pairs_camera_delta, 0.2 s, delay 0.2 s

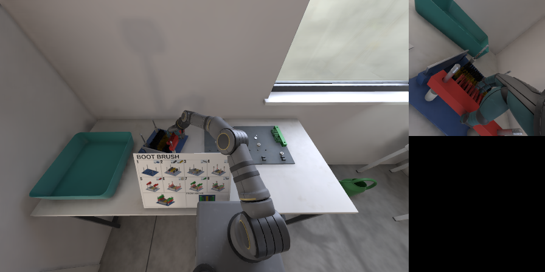R -186 9 855, -1 65 76, -95 -24 18, 53, tips 13 7 105, 20 72 106, 5 72 105. Base. Head 0 50. Camera 749, 0 -64 -77

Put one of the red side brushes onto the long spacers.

position x=+0 y=+11 z=+13 rotation rx=+0.1 ry=+0.0 rz=+0.0 thumb thumb_x=+0 thumb_y=-1 thumb_z=+0 index index_x=+0 index_y=+0 index_z=+0 | base forward=+0 left=+0 turn_left=+0.0
